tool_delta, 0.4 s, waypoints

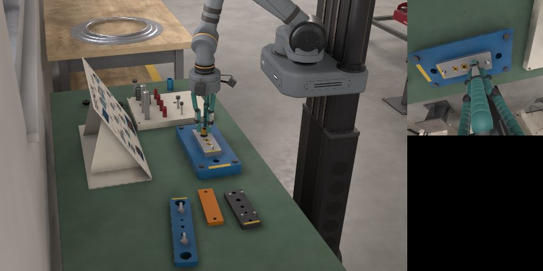R 7 794 1494, 0 100 0, -72 0 69, 23. Base. Camera 879, 0 48 88, 100 -1 0

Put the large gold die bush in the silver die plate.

R500500510500501499495 B500500500
